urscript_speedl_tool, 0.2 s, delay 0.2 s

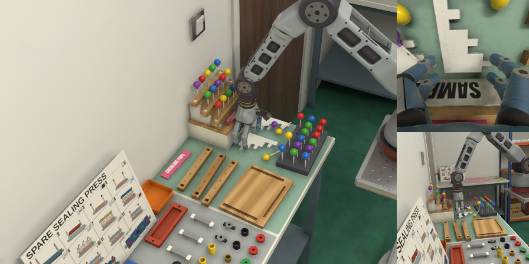R 95 1314 1391, 0 100 0, -51 0 -86, 89, tips 18 -52 147, 18 53 147, -18 52 147, -18 -52 147. Base. Camera 1350, -4 68 73, 100 7 0

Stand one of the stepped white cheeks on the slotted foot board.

speedl(in_tool([0.000, -0.001, 0.021, 0.00, 0.00, 0.00]), a=5)
rq_move(76)
set_thumb([0.000, 0.000, 0.000])
set_index([0.000, 0.000, 0.000])
set_middle([0.000, 0.000, 0.000])
set_ring([0.000, 0.000, 0.000])
set_base([0.000, 0.000, 0.00])
